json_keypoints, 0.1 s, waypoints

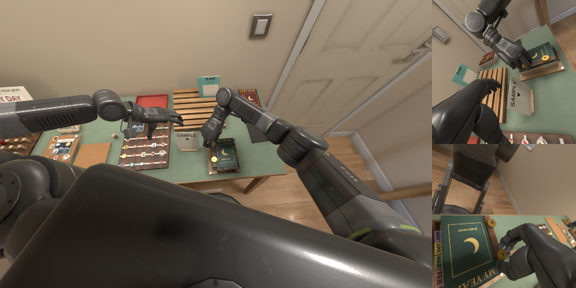R 356 127 77, 0 0 -100, -92 40 0, 16, tips 13 32 124, 25 64 125, 6 63 125, -10 43 56, -22 42 51. L 308 315 163, 0 0 -100, -73 68 0, 96, tips 15 23 117, 21 -117 118, 4 -118 119, -13 -118 115, -28 -115 94. Base. Head 17 62. Camera 53 23 669, 45 13 -88, 29 -96 0
{"right": {"points": [356.5, 126.2, 196.9, 372.6, 119.6, 76.9, 339.8, 134.0, 77.0], "thumb": [13.2, 32.5, 123.6], "index": [24.7, 63.8, 125.1], "middle": [5.7, 62.7, 124.9], "ring": [-10.1, 42.6, 55.6], "little": [-22.0, 41.9, 50.9]}, "left": {"points": [307.8, 314.6, 282.5, 265.3, 354.3, 162.6, 350.1, 275.1, 162.4], "thumb": [15.0, 23.3, 117.1], "index": [21.0, -117.0, 117.7], "middle": [3.9, -117.5, 118.9], "ring": [-12.5, -118.0, 114.9], "little": [-28.3, -114.9, 94.4]}, "base": [0.0, 0.0, 0.000], "head": [0.295, 1.080]}

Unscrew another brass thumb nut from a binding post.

{"right": {"points": [355.5, 126.6, 197.2, 373.1, 119.2, 77.3, 338.5, 134.3, 77.2], "thumb": [13.2, 31.7, 123.6], "index": [23.7, 65.8, 125.1], "middle": [5.9, 63.4, 125.0], "ring": [-10.6, 42.1, 55.9], "little": [-21.4, 41.1, 51.5]}, "left": {"points": [307.6, 315.1, 282.3, 265.0, 354.1, 162.2, 350.5, 275.8, 162.4], "thumb": [15.1, 23.0, 117.2], "index": [21.1, -116.9, 117.1], "middle": [3.9, -118.3, 118.5], "ring": [-12.6, -117.9, 114.6], "little": [-28.1, -115.2, 94.1]}, "base": [0.2, 0.5, -0.001]}
